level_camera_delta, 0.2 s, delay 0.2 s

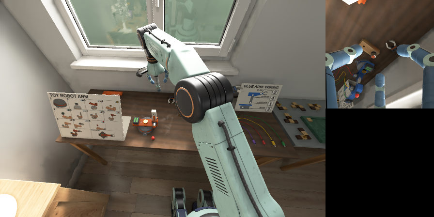R -22 430 526, 13 99 7, -4 -7 100, 64, tips 0 -40 146, 34 20 146, -34 20 146. Base. Camera 724, 0 78 63, 100 0 0

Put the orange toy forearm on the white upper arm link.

R497487531507508515501t500500500i500500500m500500500 B500500500
